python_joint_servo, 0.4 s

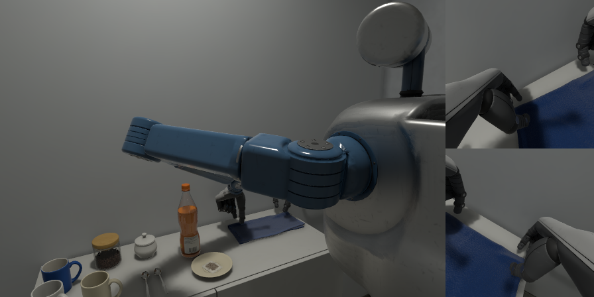R joints 51 43 -61 112 36 -74 63, 735 -135 57, -1 15 -99, 100 2 0, 25, tips 21 34 176, 22 99 178, 9 61 106, -14 57 94, -31 55 84. L joints 99 37 -123 112 41 -53 104, 736 101 55, 1 -15 -99, -100 -3 -1, 24, tips 22 -35 176, 22 -99 178, 9 -62 106, -14 -57 94, -30 -56 84. Torso joints 446. Camera -350 626 636, 90 -39 -21, -40 -91 -5
right.servo_j([0.882, 0.745, -1.071, 1.952, 0.622, -1.288, 1.098])
right.gripper.move(0.025)
right.move_thumb(0.021, 0.034, 0.176)
right.move_index(0.022, 0.099, 0.178)
right.move_middle(0.009, 0.061, 0.106)
right.move_ring(-0.014, 0.057, 0.094)
right.move_little(-0.031, 0.055, 0.084)
left.servo_j([1.724, 0.639, -2.148, 1.949, 0.715, -0.920, 1.812])
left.gripper.move(0.024)
left.move_thumb(0.022, -0.035, 0.176)
left.move_index(0.022, -0.099, 0.178)
left.move_middle(0.009, -0.062, 0.106)
left.move_ring(-0.014, -0.057, 0.094)
left.move_little(-0.030, -0.056, 0.084)
torso.move(0.446)

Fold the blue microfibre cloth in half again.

right.servo_j([0.919, 0.810, -1.106, 2.032, 0.677, -1.182, 0.860])
right.gripper.move(0.024)
right.move_index(0.021, 0.099, 0.178)
right.move_ring(-0.014, 0.057, 0.093)
right.move_little(-0.030, 0.055, 0.084)
left.servo_j([1.803, 0.657, -2.187, 1.952, 0.799, -0.761, 1.529])
left.move_thumb(0.021, -0.034, 0.176)
left.move_index(0.021, -0.098, 0.178)
left.move_ring(-0.014, -0.057, 0.093)
torso.move(0.449)
